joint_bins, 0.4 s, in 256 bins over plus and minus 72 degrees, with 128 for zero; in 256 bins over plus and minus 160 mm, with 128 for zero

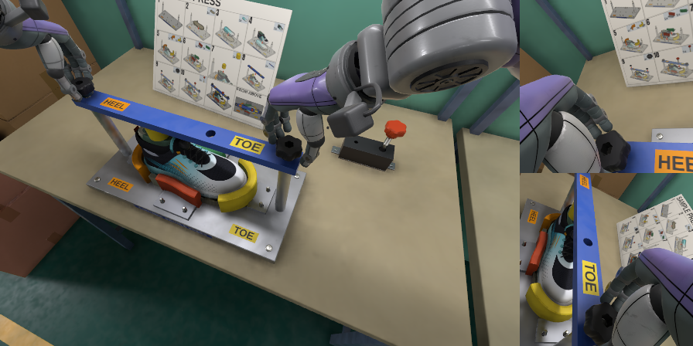R joints 147 45 -115 136 71 -50 58, 406 -46 221, 0 -1 -100, 75 66 -1, 49, tips 15 15 124, 21 79 126, 4 78 125, -12 79 122. L joints 129 69 -99 103 67 -66 51, 563 342 223, 0 0 -100, -98 -19 0, 49, tips 15 -15 124, 21 -79 126, 4 -79 126, -12 -79 122. Torso joints 421. Base. Head 0 54. Camera 162 0 492, 58 0 -81, 0 -100 0

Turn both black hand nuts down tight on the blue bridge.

110 133 145 108 184 129 22 129 128 128 128 128 128 128 128 128 128 128 128 128 128 118 128 128 117 100 175 132 128 128 128 128 128 128 128 128 128 128 128 128 127 128 128 128 128 128
